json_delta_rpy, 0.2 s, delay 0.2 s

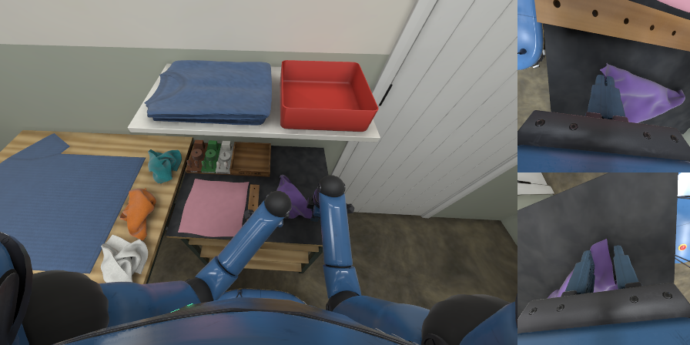R 455 -198 36, 7 -1 -100, -99 13 -7, 31. L 427 -35 52, 25 0 -97, 97 0 25, 2. Head 3 54. Camera 103 4 794, 58 3 -81, 5 -100 0

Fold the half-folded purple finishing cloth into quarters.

{"right": {"position": {"x": 1.2, "y": 2.1, "z": -6.1}, "rotation": {"roll": 0.1, "pitch": 0.1, "yaw": 0.3}}, "left": {"grip": 0.00}}
